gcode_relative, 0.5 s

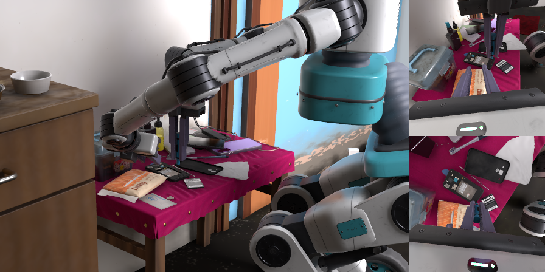R 453 10 74, 0 0 -100, -99 11 0, 13. L 509 77 80, -1 -82 -57, -100 1 0, 30. Base. Camera -95 1618 706, 27 -91 -32, -96 -29 2

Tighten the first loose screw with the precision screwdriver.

T1 G91 G1 X-1.5 Y0.6 Z-0.1 A0.0 B-0.2 C-64.5 S0.0
